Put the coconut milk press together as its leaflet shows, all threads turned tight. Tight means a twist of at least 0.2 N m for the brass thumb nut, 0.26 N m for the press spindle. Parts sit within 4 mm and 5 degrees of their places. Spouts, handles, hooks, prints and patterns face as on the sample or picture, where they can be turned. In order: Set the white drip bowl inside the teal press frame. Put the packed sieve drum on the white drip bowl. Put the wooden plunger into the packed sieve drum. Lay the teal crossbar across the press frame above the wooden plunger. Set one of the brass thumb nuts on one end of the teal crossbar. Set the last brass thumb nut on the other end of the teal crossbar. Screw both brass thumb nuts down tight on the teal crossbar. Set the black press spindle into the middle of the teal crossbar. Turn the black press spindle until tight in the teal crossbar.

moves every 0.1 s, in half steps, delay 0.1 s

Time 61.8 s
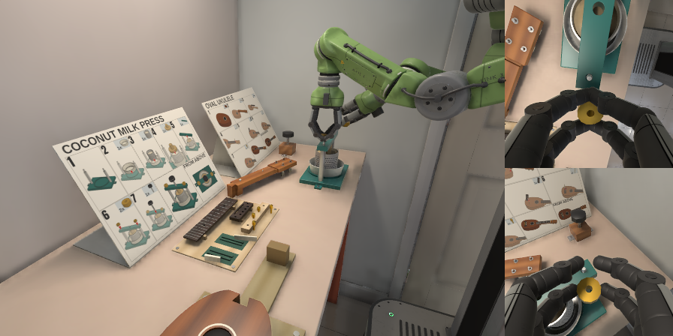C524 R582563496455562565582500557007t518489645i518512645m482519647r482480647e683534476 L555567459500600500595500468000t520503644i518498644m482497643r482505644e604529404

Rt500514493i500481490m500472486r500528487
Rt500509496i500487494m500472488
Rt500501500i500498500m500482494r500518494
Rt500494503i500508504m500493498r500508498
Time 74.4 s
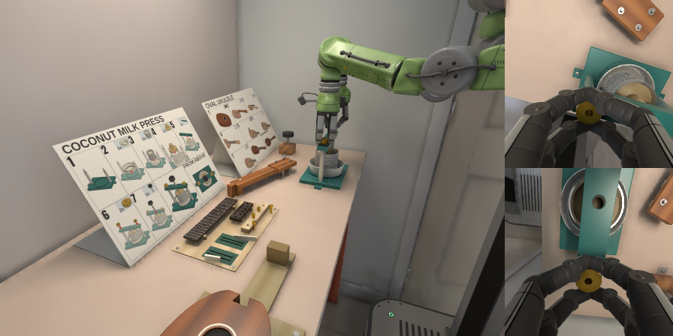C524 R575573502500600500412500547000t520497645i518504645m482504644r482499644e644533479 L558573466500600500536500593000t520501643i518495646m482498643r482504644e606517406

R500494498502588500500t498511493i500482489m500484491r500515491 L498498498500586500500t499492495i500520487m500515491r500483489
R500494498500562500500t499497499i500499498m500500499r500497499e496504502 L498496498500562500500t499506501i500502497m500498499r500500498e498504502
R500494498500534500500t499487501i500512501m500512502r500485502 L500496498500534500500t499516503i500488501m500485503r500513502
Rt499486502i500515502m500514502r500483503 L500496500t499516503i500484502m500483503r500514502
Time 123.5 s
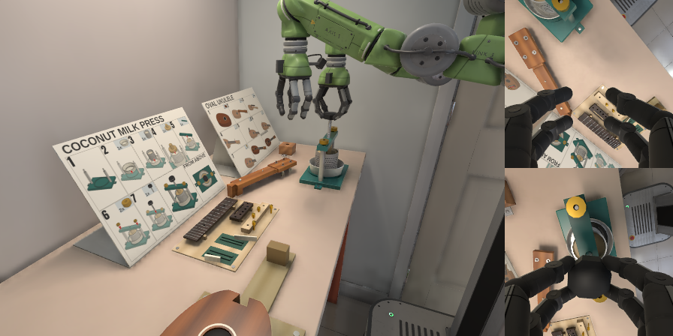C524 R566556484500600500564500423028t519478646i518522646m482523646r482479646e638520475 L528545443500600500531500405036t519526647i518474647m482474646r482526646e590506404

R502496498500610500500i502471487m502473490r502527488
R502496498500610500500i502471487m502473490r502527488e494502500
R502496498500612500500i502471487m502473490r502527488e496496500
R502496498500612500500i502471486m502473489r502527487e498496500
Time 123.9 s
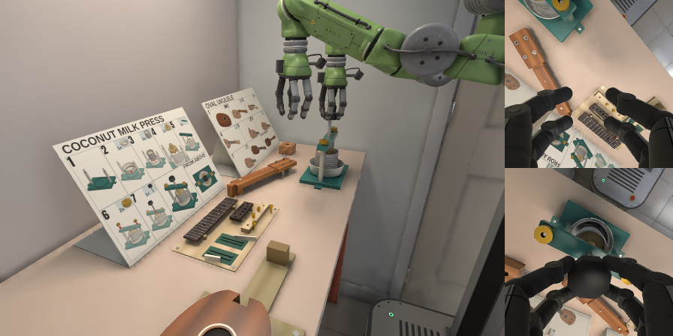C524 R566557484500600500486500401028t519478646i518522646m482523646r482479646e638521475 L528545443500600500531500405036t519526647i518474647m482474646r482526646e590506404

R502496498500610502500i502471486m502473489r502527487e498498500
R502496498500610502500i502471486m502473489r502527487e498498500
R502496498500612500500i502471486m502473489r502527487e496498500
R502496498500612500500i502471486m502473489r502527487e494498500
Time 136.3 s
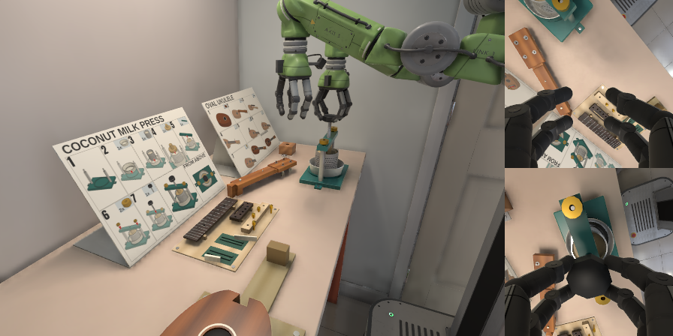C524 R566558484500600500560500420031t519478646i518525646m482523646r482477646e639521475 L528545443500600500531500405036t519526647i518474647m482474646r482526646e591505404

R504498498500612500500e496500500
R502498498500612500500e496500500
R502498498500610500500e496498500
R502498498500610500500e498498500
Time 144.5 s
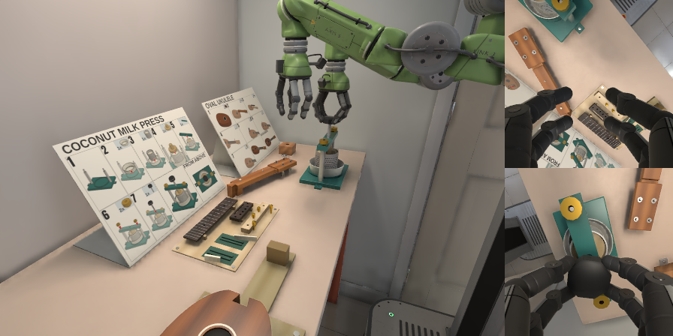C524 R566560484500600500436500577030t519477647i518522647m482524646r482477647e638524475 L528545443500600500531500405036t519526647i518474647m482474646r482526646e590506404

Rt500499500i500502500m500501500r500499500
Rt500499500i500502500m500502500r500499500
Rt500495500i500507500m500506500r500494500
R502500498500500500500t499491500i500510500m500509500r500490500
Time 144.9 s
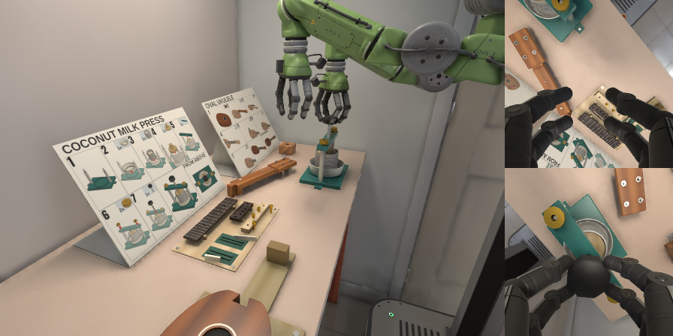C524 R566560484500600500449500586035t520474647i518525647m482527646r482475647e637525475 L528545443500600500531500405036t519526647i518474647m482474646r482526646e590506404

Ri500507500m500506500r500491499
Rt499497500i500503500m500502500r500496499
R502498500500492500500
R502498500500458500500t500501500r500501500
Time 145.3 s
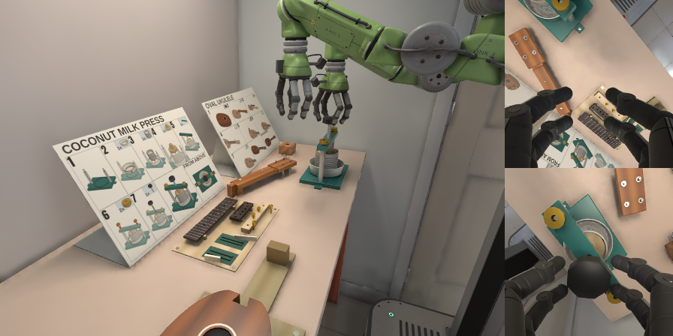C524 R566560484500600500448500586050t519467647i518533647m482533646r482466646e637525475 L528545443500600500531500405036t519526647i518474647m482474646r482526646e590506404

R504498498500424500500
R504498498500402500500
R502498500500394502500
R502500500500390502500
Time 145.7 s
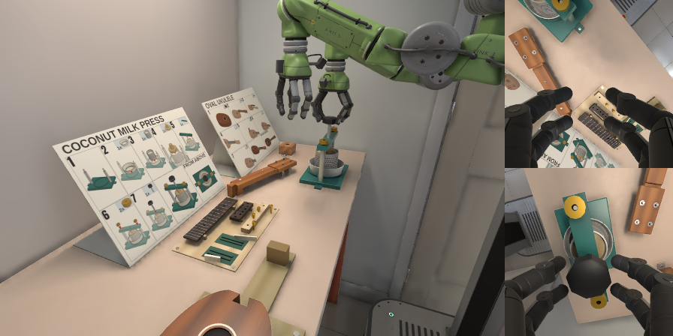C524 R566560484500600500409500542049t519467647i518533647m482533646r482467646e639522475 L528545443500600500531500405036t519526647i518474647m482474646r482526646e590506404

R502500500500390500500
R502498500500390500500
R502498500500390500500e500490500
R502500498500388500500e498500500
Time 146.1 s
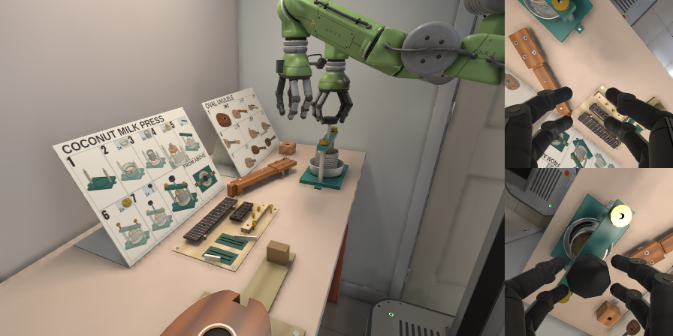C524 R566560484500600500408500461049t519467647i518533647m482533646r482467646e640519475 L528545443500600500531500405036t519526647i518474647m482474646r482526646e590506404

R502498498500390500500
R502498498500390500500e500498500
R502498500500390500500e498502500
R502498500500390500500e496506500 Le498498502
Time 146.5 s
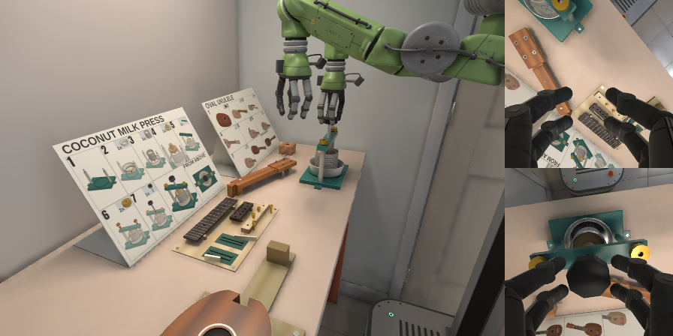C524 R566560484500600499467500406049t519467647i518533647m482533646r482467646e640518475 L528545443500600500531500405036t519526647i518474647m482474646r482526646e590506404

R502498500500388500500
R502500498500388500500
R502498498500390502500
R504498498500390502500
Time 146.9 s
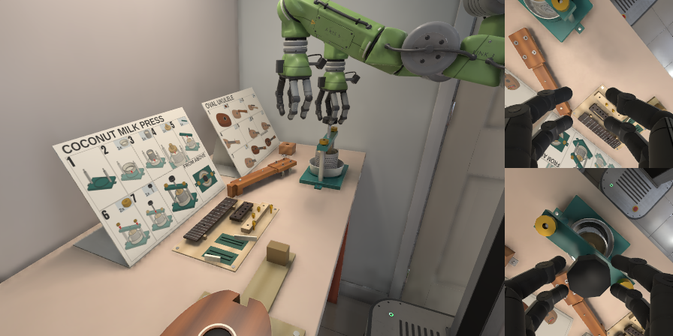C524 R566560484500600499548499412049t519467647i518533647m482533646r482467646e640516475 L528545443500600500531500405036t519526647i518474647m482474646r482526646e590506404

R504500500500390500500
R502500500500390500500
R500498500500390502500
R502498500500388502500
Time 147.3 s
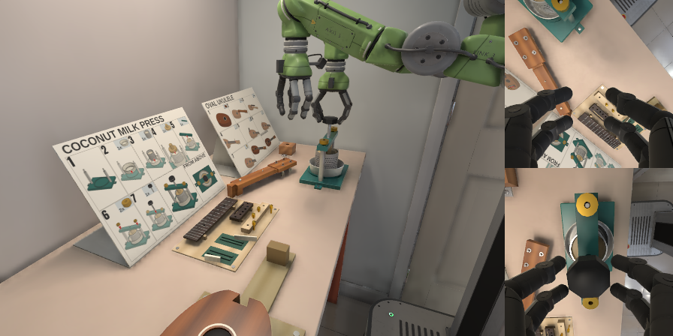C524 R566560484500600499597500476049t519467647i518533647m482533646r482467646e641515475 L528545443500600500531500405036t519526647i518474647m482474646r482526646e590506404

R504500498500388500500
R504500498502390500500
R502498500500390502500t500504500i500496500m500497500r500503500
R502498500500390500500t500509500i500491500m500491500r500509500
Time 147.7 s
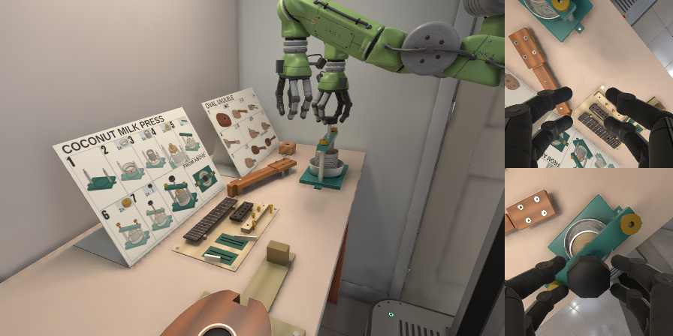C524 R566560484500600500583500556049t519468647i518533647m482533646r482467646e641515475 L528545443500600500531500405036t519526647i518474647m482474646r482526646e590506404

R502498500500390500500t500512500i500488500m500488500r500512500
R502498498500398500500t500512500i500488500m500488500r500512500
R502498498500414500500t500503500i500488500m500488500r500498500
R502500500500450500500t500505498i500492497m500493498r500507498
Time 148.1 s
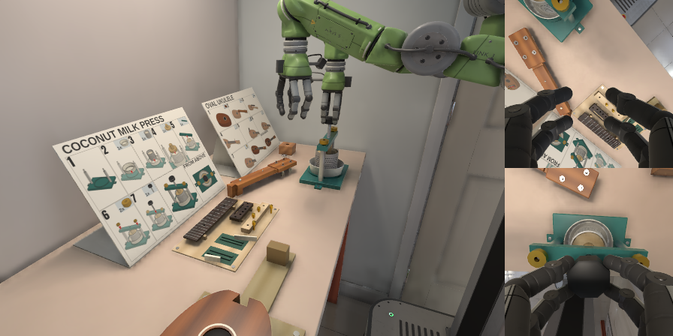C524 R566560484500600500519500598030t519478648i518524648m482524647r482476647e641515475 L528545443500600500531500405036t519526647i518474647m482474646r482526646e590506404

Rt499513495i500482492m500482493r500520493
Rt499522491i500473487m500473487r500531487
Rt499522490i500473487m500473487r500531486
R502498498500510502500t499521491r500529488
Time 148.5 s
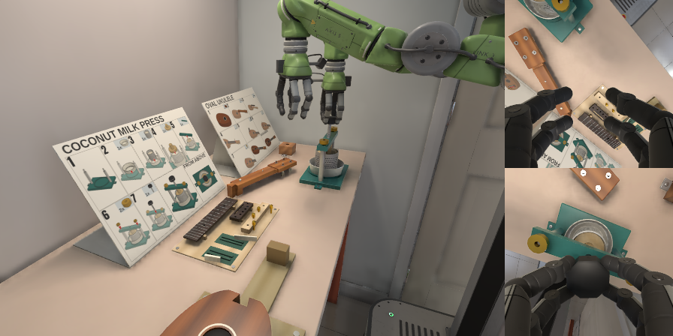C524 R566560484500600500505500600026t519479646i518521646m482522646r482477646e640515475 L528545443500600500531500405036t519526647i518474647m482474646r482526646e590506404

R502498498500542502500i500473488m500473488
R502498500500576500500
R502498500500596500500
R502498498500606500500
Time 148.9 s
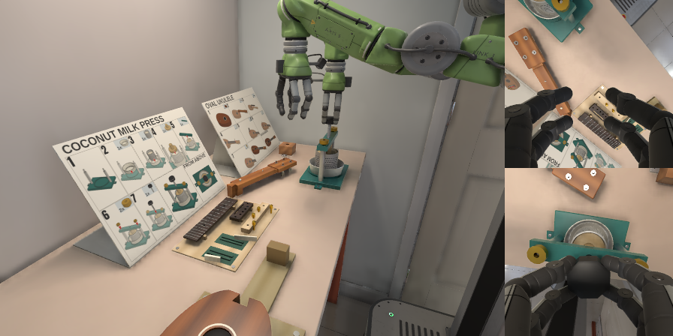C524 R566560484500600500543500590026t519479646i518521646m482522646r482477646e640518475 L528545443500600500531500405036t519526647i518474647m482474646r482526646e590506404

R502498498500610500500
R502498498500610500500
R502498498500610500500e496510502
R502498498500610500500e500500500
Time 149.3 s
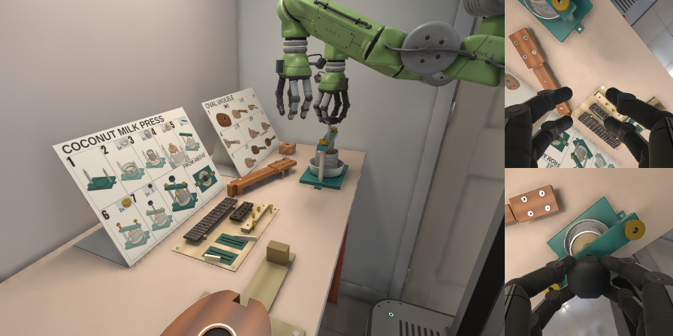C524 R566560484500600500596500529026t519479646i518521646m482522646r482478646e639521475 L528545443500600500531500405036t519526647i518474647m482474646r482526646e590505404

R502498498500612500500e500496500
R502498498500612500500
R502498498500610500500e496502500
R502498498500604500500e498494500 Le496508502
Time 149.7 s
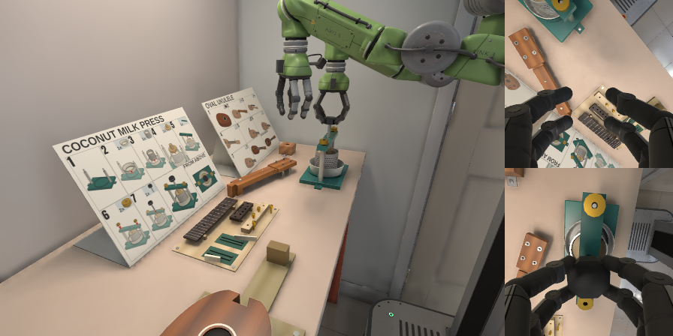C524 R566560484500600500586500449026t519479646i518521646m482522646r482478646e639522475 L528545443500600500531500405036t519526647i518474647m482474646r482526646e591505404

R502498500500582500500
R502498500500558500500
R500498500500546500500e494500500
R502498500500546500500e496494500
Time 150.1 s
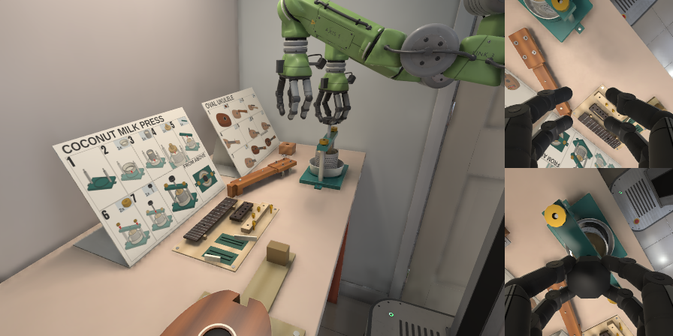C524 R566561484500600500545500411026t519479646i518521646m482522646r482478646e639522475 L528545443500600500531500405036t519526647i518474647m482474646r482526646e590506404

R502498500500546500500
R500498500500544500500e498496500 Le498502502
R502498500500544500500
R502498500500546500500
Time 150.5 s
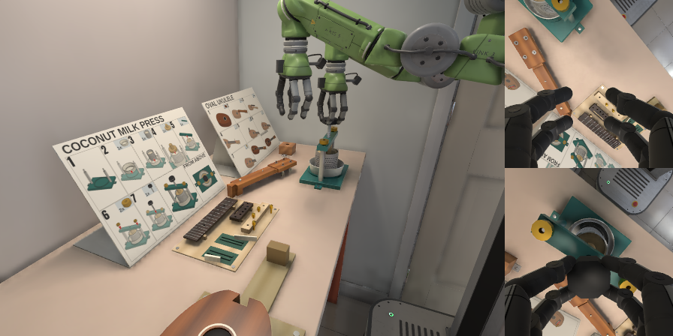C524 R566561484500600500512500401026t519479646i518521646m482522646r482478646e639522475 L528545443500600500531500405036t519526647i518474647m482474646r482526646e590506404

R502498500500546500500
R502498500500544500500
R502498500500544500500
R502498500500546500500
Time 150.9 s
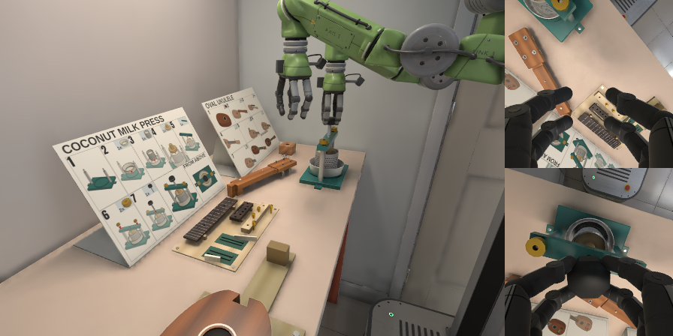C524 R566561484500600500478500402026t519479646i518521646m482522646r482478646e638524475 L528545443500600500531500405036t519526647i518474647m482474646r482526646e590506404

R502498500500546500500
R502498500500544500500
R502498500500544500500
R502498500500544500500
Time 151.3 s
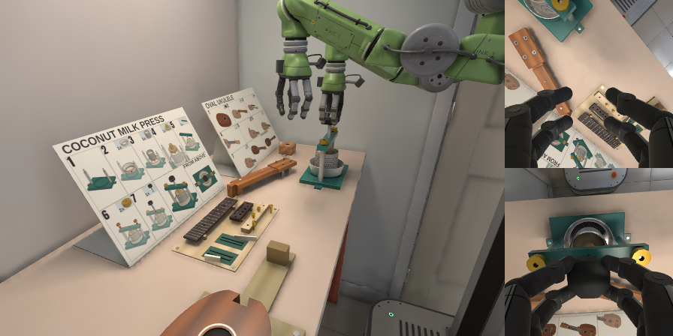C524 R566561484500600500447500415026t519479646i518521646m482522646r482478646e638526475 L528545443500600500531500405036t519526647i518474647m482474646r482526646e590506404

R502498500500546500500
R502498500500544500500
R502496500500532500500
R502496500500522500500
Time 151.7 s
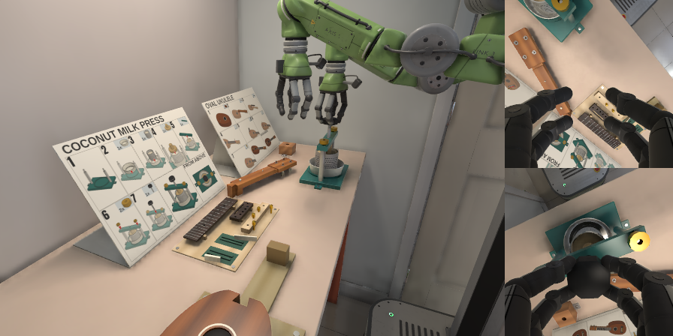C524 R566561484500600500423500436026t519479646i518521646m482522646r482478646e638526475 L528545443500600500531500405036t519526647i518474647m482474646r482526646e590506404

R502498500500500500500i501473488m501472488r501527489
hold
hold
hold
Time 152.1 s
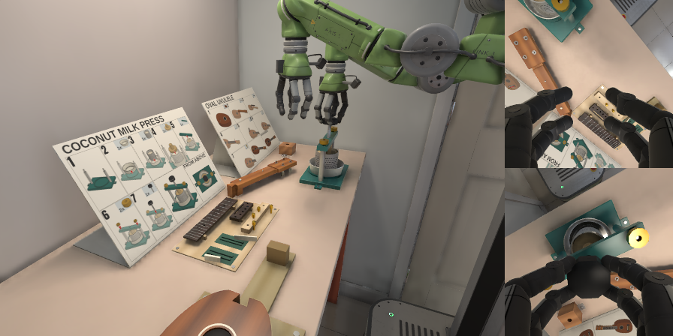C524 R566561484500600500423500437026t519479646i518521646m482522646r482478646e638526475 L528545443500600500531500405036t519526647i518474647m482474646r482526646e590506404

hold
hold
R502498500500506500500
R502498500500510500500
R502498500500512500500
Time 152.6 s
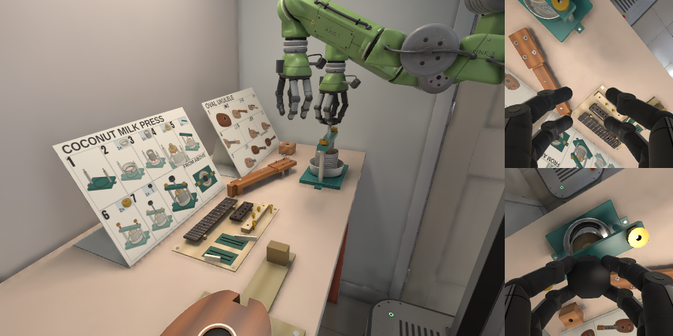C524 R566561484500600500421500439026t519479646i518521646m482522646r482478646e638526475 L528545443500600500531500405036t519526647i518474647m482474646r482526646e590506404

R502498500500512500500
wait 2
Rt500516495i500479492m500478492r500521493
Rt500505498i500493498m500492498r500507498
Rt500499500i500501500m500501500r500499500
Rt500499500i500501500m500501500r500499500
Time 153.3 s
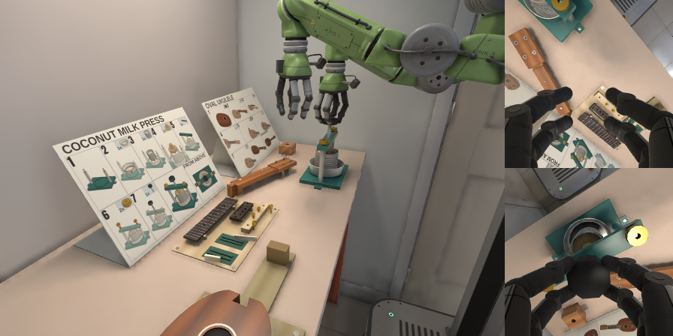C524 R566561484500600500420500441028t519477647i518522646m482523646r482477646e638526475 L528545443500600500531500405036t519526647i518474647m482474646r482526646e590506404

Rt500499500i500502500m500501500r500499500
Ri500501500r500499500
Rt500499500i500502500m500501500r500498500
Rt500497500i500503500m500503500r500496500
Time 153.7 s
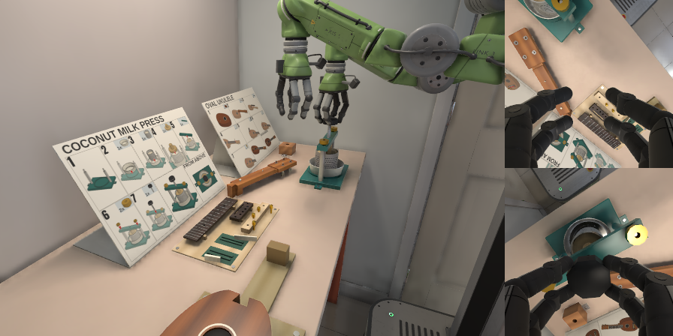C524 R566561484500600500419500442032t519475647i518524647m482525647r482476646e637526475 L528545443500600500531500405036t519526647i518474647m482474646r482526646e590506404

Ri500504500r500496500
Rm500501500
Rt500499500i500504500m500501500r500498500
R502492498t500495500i500506500m500505500r500496500
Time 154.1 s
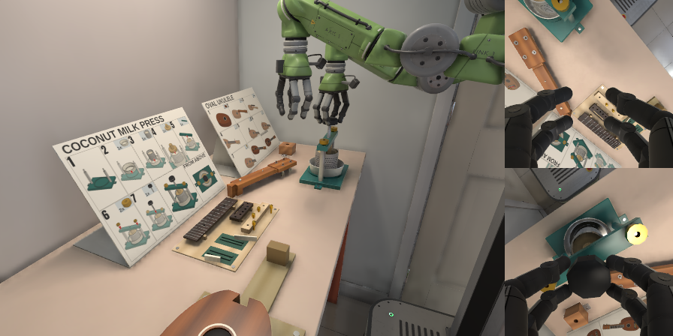C524 R566561484500600500418500443040t519473647i518528647m482528647r482472646e637526475 L528545443500600500531500405036t519526647i518474647m482474646r482526646e590506404

R502482498r500496500
R504468498i500503500
R508452496502500502500
R514444493502500508500
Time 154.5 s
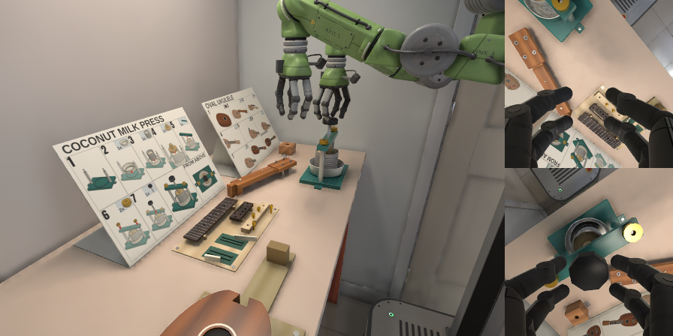C524 R566554484499600500418500443049t519468647i518533647m482532647r482468646e638520475 L528545443500600500531500405036t519526647i518474647m482474646r482526646e590506404

R523446489499500514500
R535458486499500518500
R543470482501500522500
R547478480501500526500
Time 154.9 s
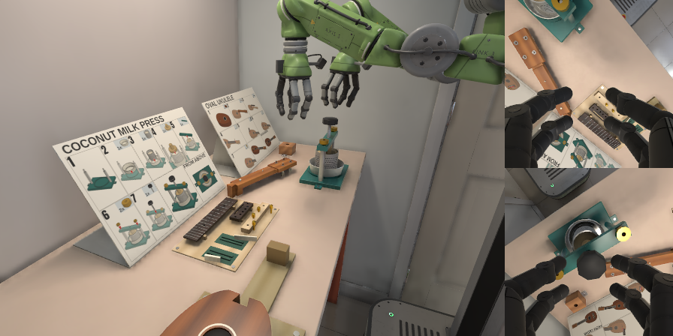C524 R572545481486599501419488443049t519468647i518533647m482532647r482468646e649521473 L528545443500600500531500405036t519526647i518474647m482474646r482526646e590506404

R551482478501500528500
R551486478501500528500e576544492 Le498498502
R551486478499500528500
R549486478499500528500
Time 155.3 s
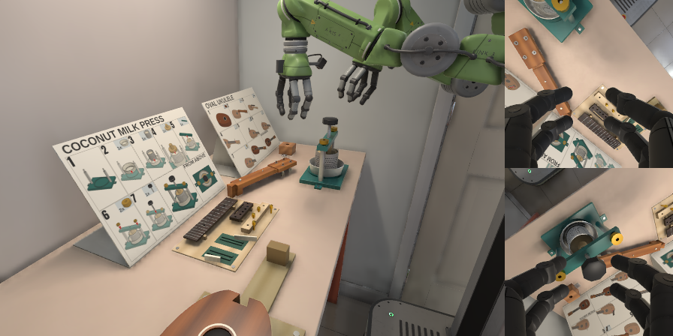C524 R583541476464593501423471443049t519468647i518533647m482532647r482468646e665531471 L528545443500600500531500405036t519526647i518474647m482474646r482526646e590506404

R549486478501500528500
R545488480501500524500
R537488484499500520500
R527490487499500514500e548506502
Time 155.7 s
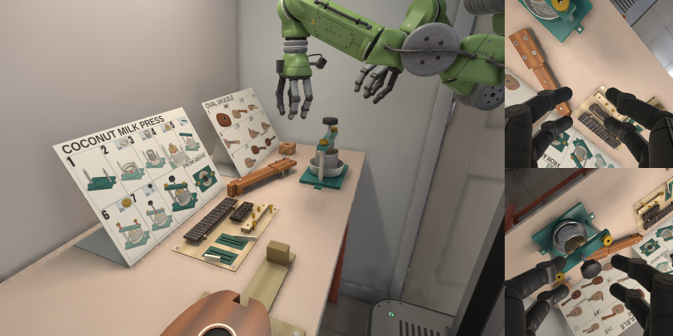C524 R591538472447585501430456443049t519468647i518533647m482532647r482468646e679540471 L528545443500600500531500405036t519526647i518474647m482474646r482526646e590506404

R516494493500500508500
R508498496
hold
R502500498
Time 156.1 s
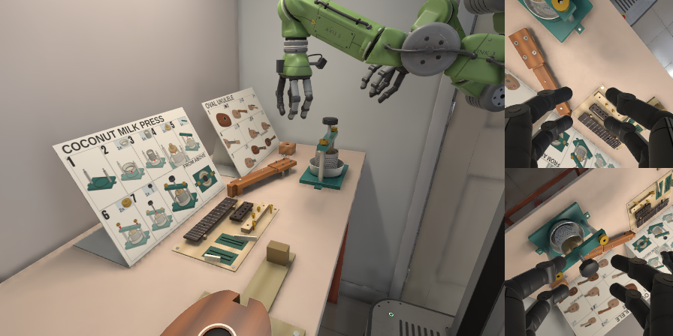C524 R593537472444583500432454443049t519468647i518533647m482532647r482468646e683539471 L528545443500600500531500405036t519526647i518474647m482474646r482526646e590506404

hold
hold
hold
hold
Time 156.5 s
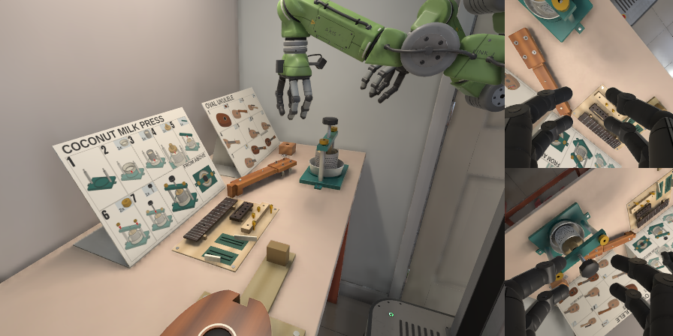C524 R593537472444583500432454443049t519468647i518533647m482532647r482468646e683539472 L528545443500600500531500405036t519526647i518474647m482474646r482526646e590506404

hold
hold
hold
hold
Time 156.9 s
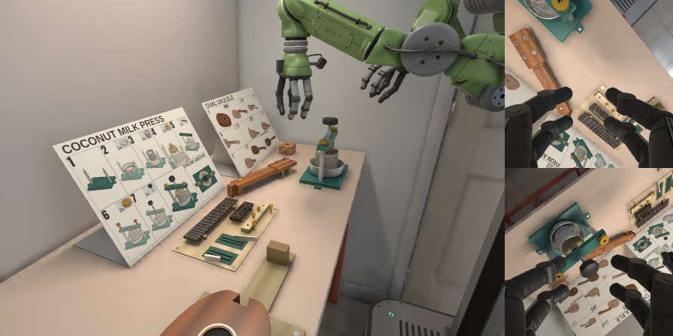C524 R593537472444583500432454443049t519468647i518533647m482532647r482468646e683539471 L528545443500600500531500405036t519526647i518474647m482474646r482526646e590506404

done
